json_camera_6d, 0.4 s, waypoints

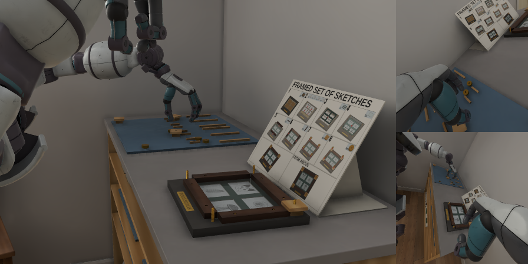R -96 -121 672, -1 97 24, 38 -22 90, 16, tips 24 32 133, 26 84 135, 8 55 93. L -62 -57 1596, 0 97 24, -99 -3 10, 56, tips 22 -20 153, 30 -96 154, 5 -97 154. Base. Camera 427, 0 -97 -24
{"right": {"position": [-0.096, -0.121, 0.672], "rotation": [-0.926, -0.097, 0.366, 0.378, -0.223, 0.898], "gripper": 0.016, "thumb": [0.024, 0.032, 0.133], "index": [0.026, 0.084, 0.135], "middle": [0.008, 0.055, 0.093]}, "left": {"position": [-0.062, -0.057, 1.596], "rotation": [-0.104, 0.234, -0.967, -0.995, -0.028, 0.101], "gripper": 0.056, "thumb": [0.022, -0.020, 0.153], "index": [0.030, -0.096, 0.154], "middle": [0.005, -0.097, 0.154]}, "base": [0.000, 0.000, 0.000]}

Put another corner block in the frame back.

{"right": {"position": [-0.096, -0.121, 0.672], "rotation": [-0.926, -0.096, 0.366, 0.378, -0.222, 0.899], "gripper": 0.016, "thumb": [0.024, 0.032, 0.133], "index": [0.026, 0.084, 0.135], "middle": [0.009, 0.055, 0.093]}, "left": {"position": [-0.086, -0.045, 1.661], "rotation": [-0.005, 0.245, -0.970, -1.000, -0.002, 0.004], "gripper": 0.056, "thumb": [0.022, -0.019, 0.153], "index": [0.030, -0.096, 0.154], "middle": [0.005, -0.097, 0.154]}, "base": [0.000, 0.000, 0.000]}
